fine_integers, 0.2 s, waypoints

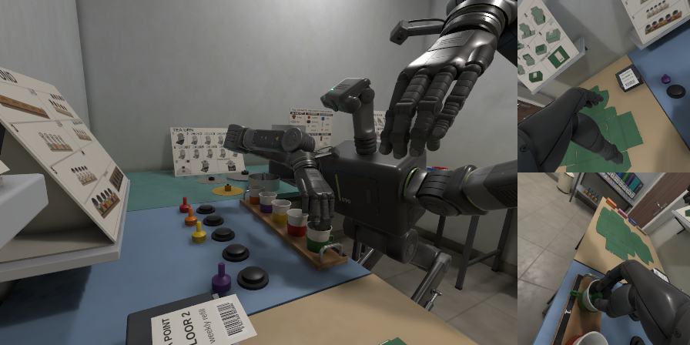R 418 78 81, 2 7 -100, 34 94 7, 11, tips 15 32 125, 23 58 126, 7 58 126, -10 41 61, -21 40 56. L 516 301 303, 0 -1 -100, -100 0 0, 96, tips 15 12 123, 21 -106 124, 4 -106 125, -13 -107 122, -28 -104 102. Base. Camera 861 443 327, -56 -80 -21, -82 57 3
41810,7762,8108,5410,30812,1101,1148,1454,3155,12526,2322,5829,12631,669,5777,12593,-984,4079,6135,-2134,4003,5574,51593,30086,30332,22185,-22202,94,9600,1504,1200,12308,2108,-10566,12423,399,-10620,12530,-1253,-10689,12154,-2814,-10437,10222,0,0,0

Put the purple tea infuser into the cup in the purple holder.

41802,7757,8997,5410,30809,1103,1572,1454,3155,12426,2322,6129,12531,667,6172,12581,-984,4079,6335,-2134,4003,5774,51608,30091,30323,22183,-22200,89,9600,1504,1200,12308,2108,-10566,12423,399,-10620,12530,-1253,-10689,12154,-2814,-10437,10222,-5,-4,1
